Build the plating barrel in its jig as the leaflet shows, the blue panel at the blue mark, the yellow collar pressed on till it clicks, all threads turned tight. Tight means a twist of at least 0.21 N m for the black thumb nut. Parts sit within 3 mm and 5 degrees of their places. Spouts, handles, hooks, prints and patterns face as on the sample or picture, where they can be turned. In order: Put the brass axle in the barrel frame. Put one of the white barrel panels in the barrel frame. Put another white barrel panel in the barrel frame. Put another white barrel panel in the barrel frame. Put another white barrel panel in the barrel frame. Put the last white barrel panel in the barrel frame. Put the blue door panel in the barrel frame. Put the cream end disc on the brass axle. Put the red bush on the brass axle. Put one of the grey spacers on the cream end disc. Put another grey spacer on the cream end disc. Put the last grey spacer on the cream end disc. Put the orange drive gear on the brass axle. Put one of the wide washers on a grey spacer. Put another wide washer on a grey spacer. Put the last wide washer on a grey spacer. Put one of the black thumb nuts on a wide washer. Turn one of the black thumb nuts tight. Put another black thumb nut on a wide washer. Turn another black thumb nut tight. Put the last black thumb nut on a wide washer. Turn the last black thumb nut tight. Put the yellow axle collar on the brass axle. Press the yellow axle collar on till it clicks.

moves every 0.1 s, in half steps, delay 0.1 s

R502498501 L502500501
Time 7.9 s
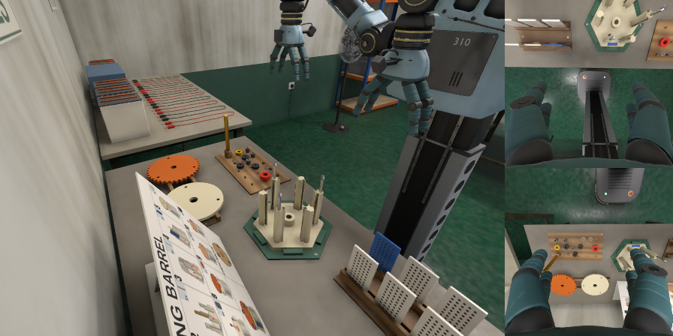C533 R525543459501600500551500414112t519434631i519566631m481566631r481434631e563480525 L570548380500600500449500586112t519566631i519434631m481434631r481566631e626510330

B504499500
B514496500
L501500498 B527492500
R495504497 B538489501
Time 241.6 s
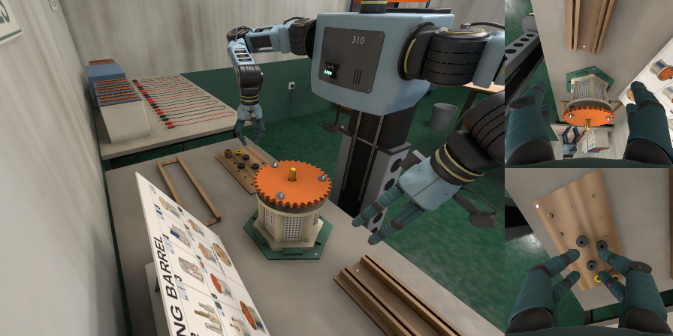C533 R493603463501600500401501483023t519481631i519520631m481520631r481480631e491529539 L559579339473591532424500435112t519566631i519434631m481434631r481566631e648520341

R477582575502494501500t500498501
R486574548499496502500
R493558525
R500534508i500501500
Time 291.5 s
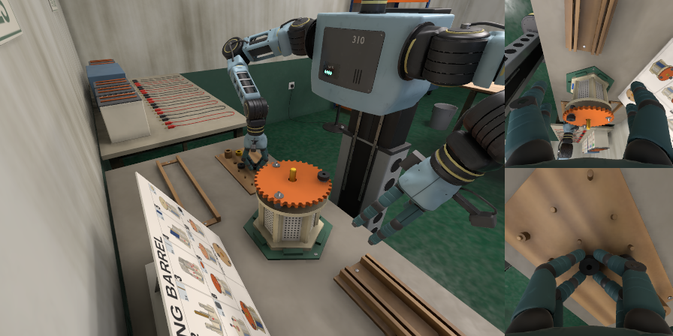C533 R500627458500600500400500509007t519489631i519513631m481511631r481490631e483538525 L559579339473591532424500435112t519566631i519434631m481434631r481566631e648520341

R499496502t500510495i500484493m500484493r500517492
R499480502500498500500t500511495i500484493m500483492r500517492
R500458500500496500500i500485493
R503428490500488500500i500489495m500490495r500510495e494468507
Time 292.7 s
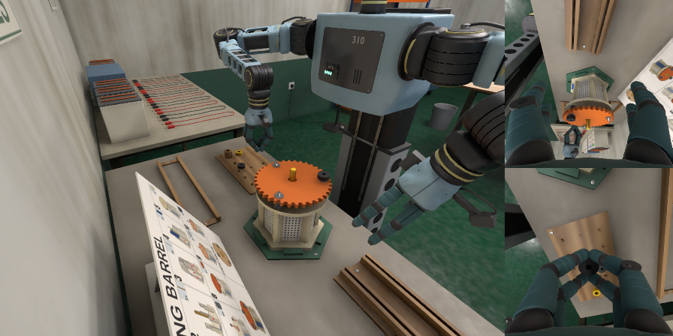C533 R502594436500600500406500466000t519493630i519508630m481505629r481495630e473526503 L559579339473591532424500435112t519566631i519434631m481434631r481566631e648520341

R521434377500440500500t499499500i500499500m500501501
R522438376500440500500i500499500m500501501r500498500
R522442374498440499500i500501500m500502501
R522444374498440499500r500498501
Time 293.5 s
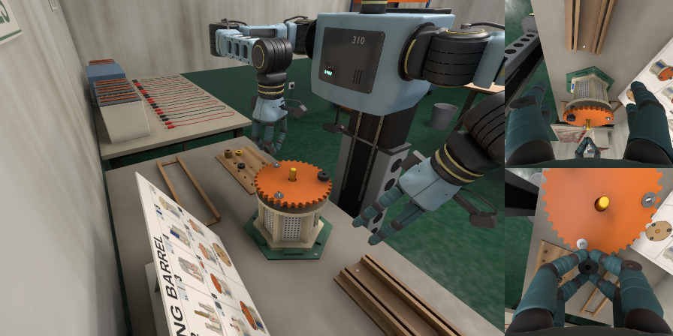C533 R509574393501600501449501414000t519492630i519508630m481505630r481494630e480519461 L559579339473591532424500435112t519566631i519434631m481434631r481566631e648520341

R520486367498438501500t499501500i500498500r500501500
R518516381498442501500t499500500i500499500m500501500
R515544403498450501500r500499501
R508560438496464501500t499499500i500501500m500502501
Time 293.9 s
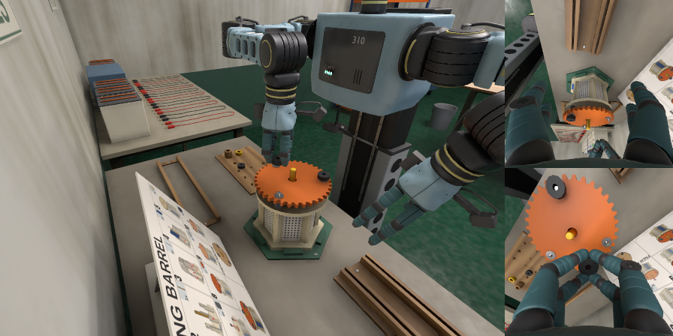C533 R512573372501600502482502402000t519493630i519508630m481506629r481494630e493519443 L559579339473591532424500435112t519566631i519434631m481434631r481566631e648520341

R502558469496478501500
R498540493
Rr500498500
hold
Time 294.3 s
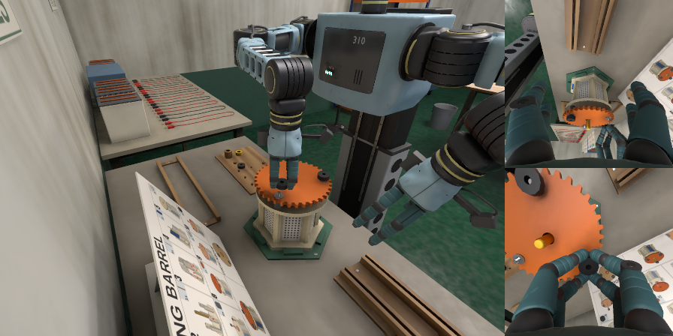C533 R513582366501600500495500400000t519492630i519509630m481506630r481494630e497523441 L559579339473591532424500435112t519566631i519434631m481434631r481566631e648520341

hold
R499500502m500502501
hold
hold
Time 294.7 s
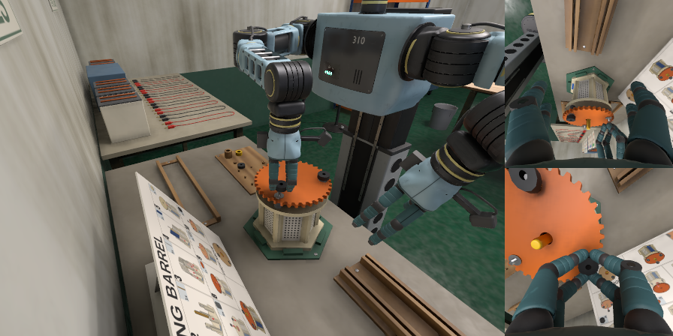C533 R513582366500600500495500400000t519492630i519509630m481506630r481493630e496523441 L559579339473591532424500435112t519566631i519434631m481434631r481566631e648520341

hold
hold
hold
R500498506
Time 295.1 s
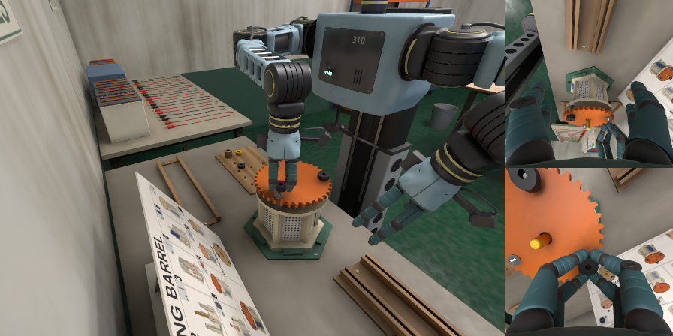C533 R513582366500600500495500400000t519492630i519509630m481507631r481492630e496523441 L559579339473591532424500435112t519566631i519434631m481434631r481566631e648520341

hold
hold
Rm500500499r500501500
hold
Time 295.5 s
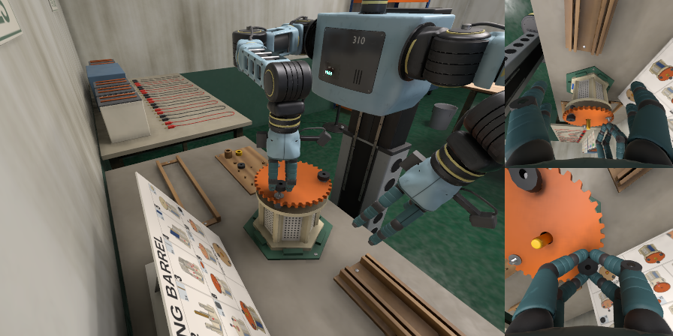C533 R513582366500600500495500400000t519492630i519509630m481508630r481492630e496523441 L559579339473591532424500435112t519566631i519434631m481434631r481566631e648520341

Ri500499500m500499500
Rt500501500m500498500r500501500
R499502504i500498499m500497499r500502499
R497508503496500499500m500498499
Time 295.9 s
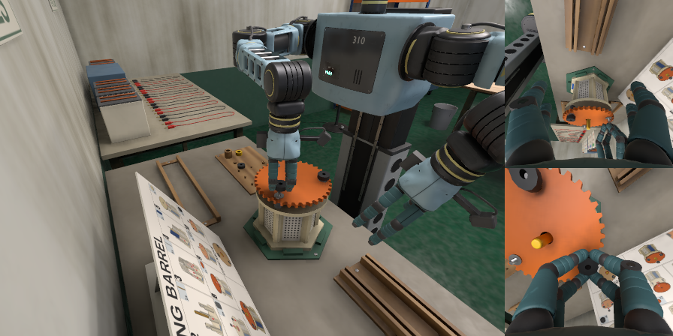C533 R513582366500600500495500400000t519492630i519508630m481507630r481493630e496523441 L559579339473591532424500435112t519566631i519434631m481434631r481566631e648520341

R495514505t499500500i500499500r500501500
R497518503496500499500m500499500
R497516503i500501500m500501500r500500501
hold
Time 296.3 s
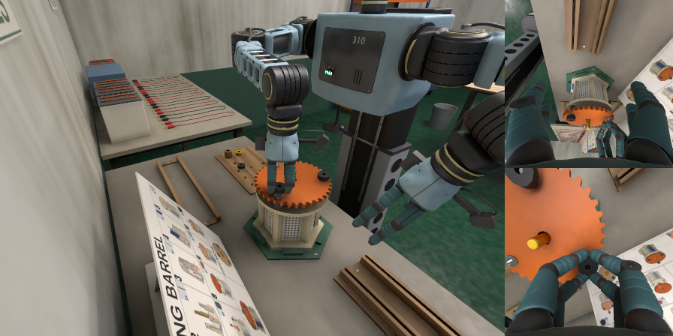C533 R512584366501600498495498400000t519492631i519508630m481507630r481493630e495525442 L559579339473591532424500435112t519566631i519434631m481434631r481566631e648520341

Rt499499500
Rr500499500
hold
hold
R499500504498550499500t499500500i500499500m500498500r500501500
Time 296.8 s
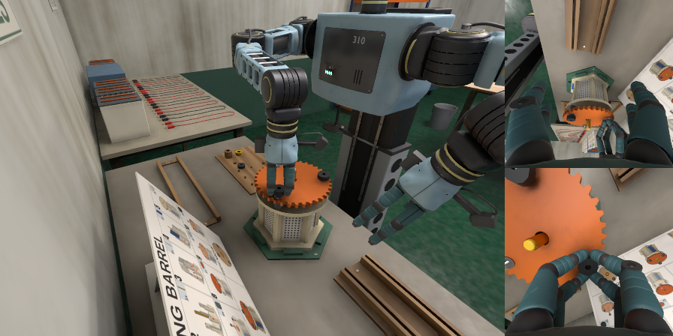C533 R512585366501600498495498400001t519492630i519509630m481508630r481493630e495525442 L559579339473591532424500435112t519566631i519434631m481434631r481566631e648520341

R499500504498598499500t499502500i500497500m500497499r500503499
R499500504498638499500t500502499i500497499m500496498r500503498
R499500504500650500500r500502499
R499500502500654500500i500499499m500498499r500501499
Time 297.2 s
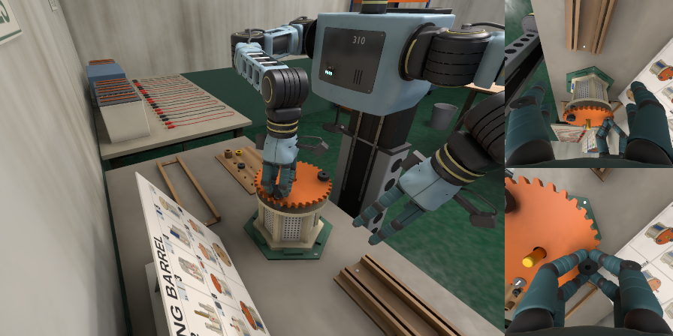C533 R512585366500600498445498417000t519492630i519508630m481507630r481493630e495525442 L559579339473591532424500435112t519566631i519434631m481434631r481566631e648520341

R501500502500654500500t499501500r500501500
R501500502500654500500t499502499i500498499m500497499r500503499
R501500502499654502500t499503499i500496498m500495498r500505498
R501500502499656502500
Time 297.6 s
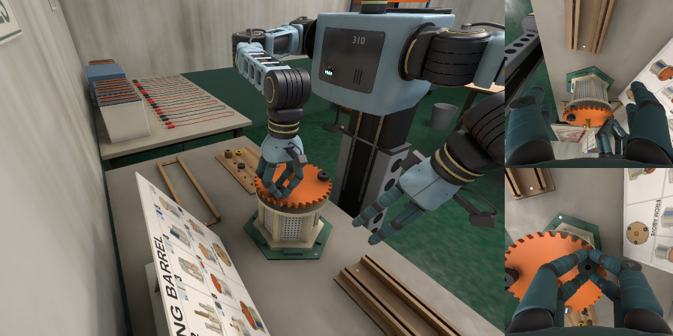C533 R512585366498600500400498500000t519492630i519508630m481507630r481493630e496525441 L559579339473591532424500435112t519566631i519434631m481434631r481566631e648520341

R499500502499656502500i500496499
R499500502498656501500
R499500502498654499500
R499500502498654499500i500497499r500503499
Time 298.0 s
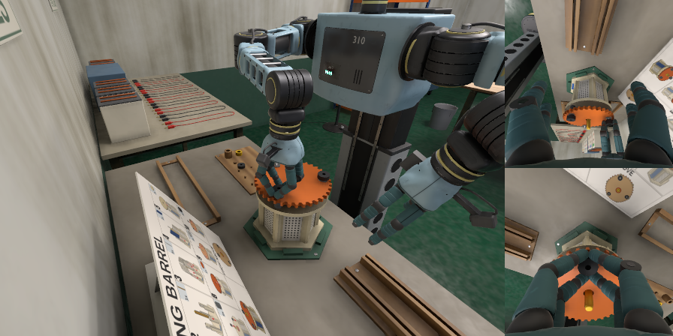C533 R512585367498600502437497578000t519492630i519507630m481507630r481494630e497525440 L559579339473591532424500435112t519566631i519434631m481434631r481566631e648520341

R499500502500654500500m500496499
R499500502500656500500t500502500i500498499m500497499r500502499
R499500502500656500500t500501500
R499500502500656500500i500499500m500498499r500501500
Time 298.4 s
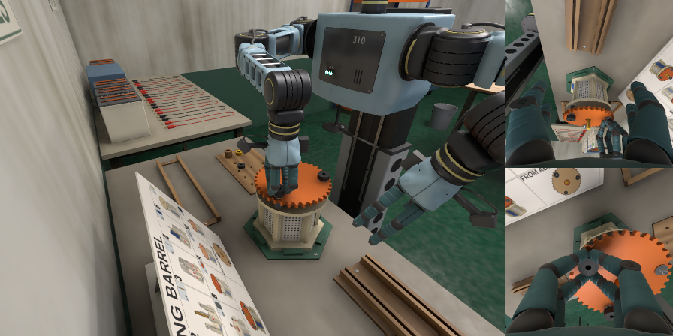C533 R512585366500600503509497600000t519493630i519508630m481508630r481494630e497525440 L559579339473591532424500435112t519566631i519434631m481434631r481566631e648520341

R499500504500654500500t499500500i500499500
R499500504500654500500i500499500m500499500r500499500
R499500504500654500500t499499500i500500499
R499500502500656500500i500501500m500499500r500499500
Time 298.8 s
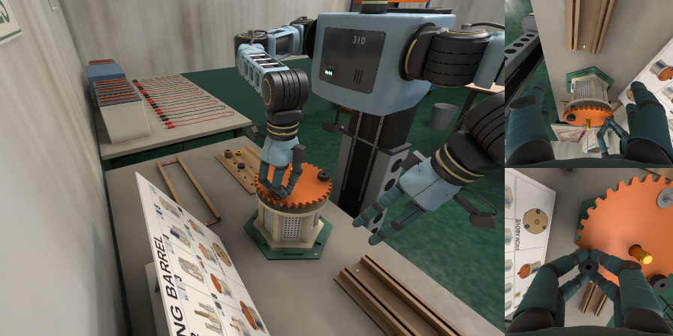C533 R512585366502600502588497547000t519492630i519508630m481508631r481493630e497525440 L559579339473591532424500435112t519566631i519434631m481434631r481566631e648520341

R499500502500656500500m500499500
R499500502500654500500
R499500502500654500500t500501500i500498500m500497499r500501500
R499500502500654500500
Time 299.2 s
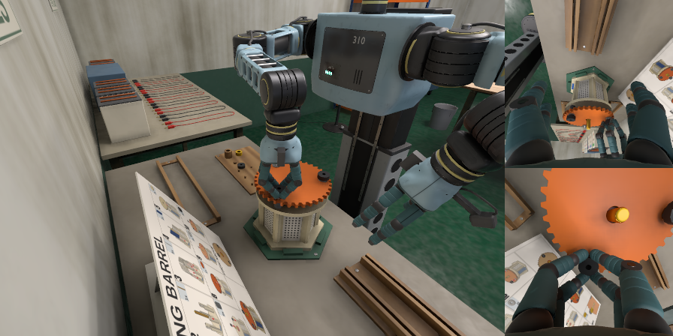C533 R512585366503600501592498461001t519492630i519509630m481508631r481494630e496526441 L559579339473591532424500435112t519566631i519434631m481434631r481566631e648520341

R499500502500648500500
R499500504500606500500m500498499
R499500504500558500500t499500500i500500499m500499499r500499500
hold
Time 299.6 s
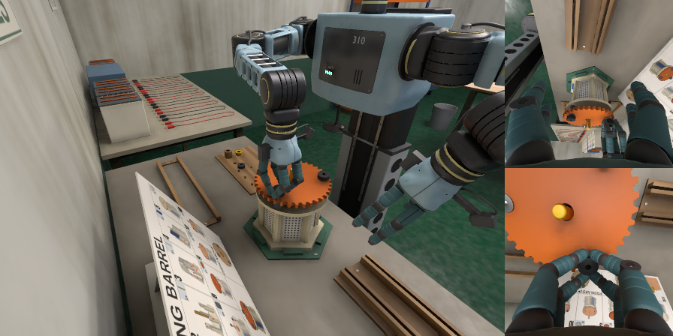C533 R512585366502600499550498414000t519492631i519508630m481508631r481494630e495526442 L559579339473591532424500435112t519566631i519434631m481434631r481566631e648520341

Ri500501500
hold
Ri500499500m500499500
Rt499499500i500501500m500500501r500499501
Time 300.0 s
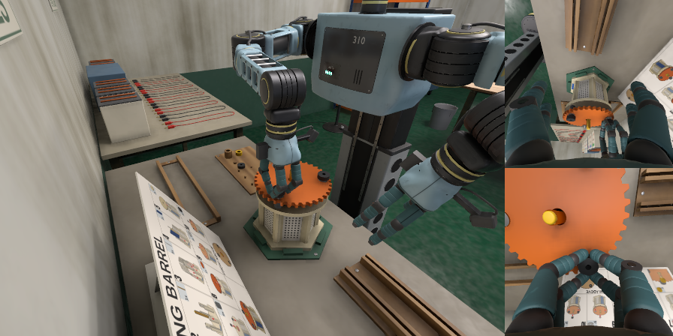C533 R512585366503600499546498411001t519492630i519509630m481508631r481493630e495526442 L559579339473591532424500435112t519566631i519434631m481434631r481566631e648520341

R501500502499500502500t499495500i500504500m500504500r500494501
Rt500491501i500509501m500509501r500489502
R499500504501498502500t500490501i500510501m500510500r500488501
R499500504501496502500t500491501i500509501r500489501
R501498504501494502500t500496500i500504500r500495500
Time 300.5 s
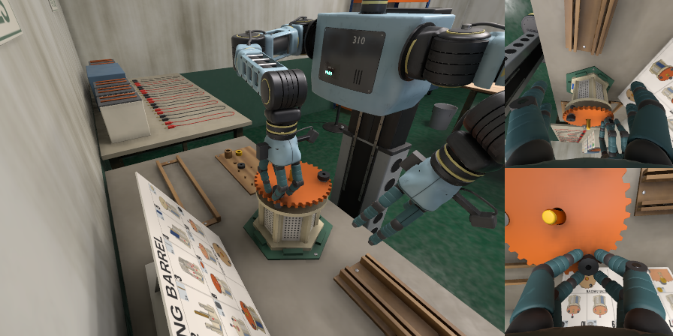C533 R512586366501600500547499412019t519482631i519518631m481517631r481483631e496525441 L559579339473591532424500435112t519566631i519434631m481434631r481566631e648520341

R501498502501470502500
R501498502501426502500
R501498502500386500500
R501498504500362500500
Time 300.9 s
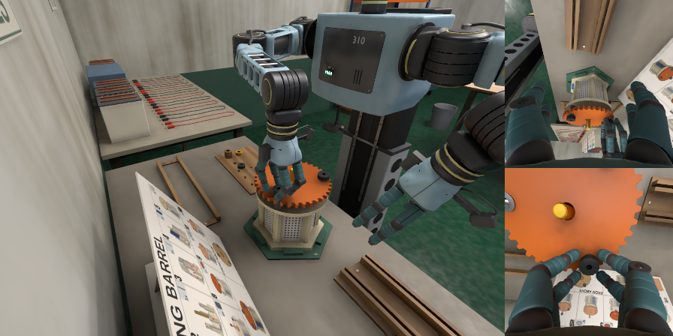C533 R512586366500600501573500432022t519481631i519519631m481519631r481481631e496525441 L559579339473591532424500435112t519566631i519434631m481434631r481566631e648520341

R501498504500356500500
R501500504500354500500
R501500502500354500500
R501500502500352500500
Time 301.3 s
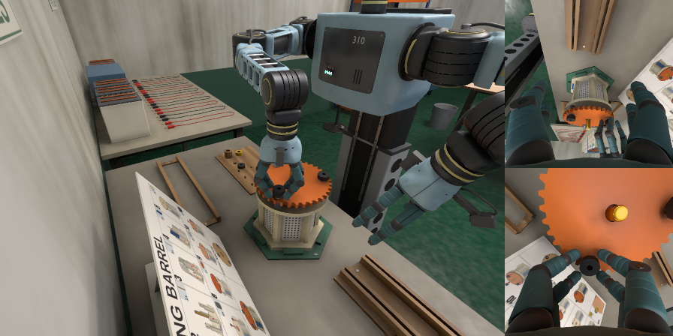C533 R512586366501600501598499518022t519481631i519519631m481519631r481481631e496525441 L559579339473591532424500435112t519566631i519434631m481434631r481566631e648520341

R501498502500352500500
R501498502500352500500
R499498504500352500500
R499498504500354500500
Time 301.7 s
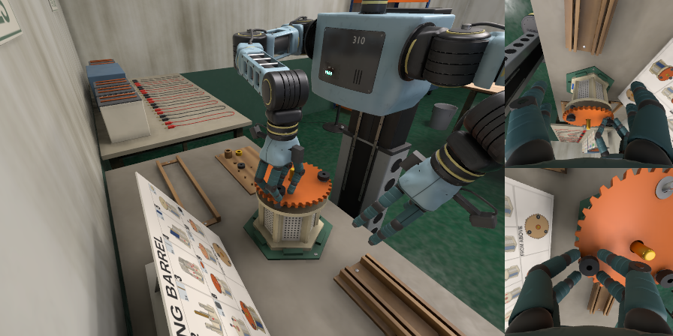C533 R512586366501600501560499580022t519481631i519519631m481519631r481481631e496525441 L559579339473591532424500435112t519566631i519434631m481434631r481566631e648520341

R499498504500354500500
R501498502500354500500
R501500502500352500500
R501500502498352499500
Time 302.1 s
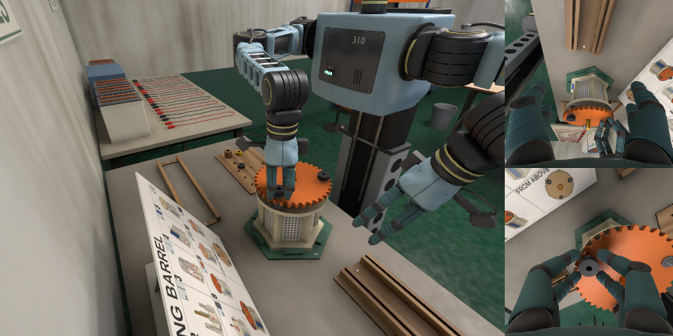C533 R512585366500600501481499598022t519481631i519519631m481519631r481481631e496524441 L559579339473591532424500435112t519566631i519434631m481434631r481566631e648520341

R501500504498352499500
R501498504500354500500
R501498504500354500500
R501498502500352500500
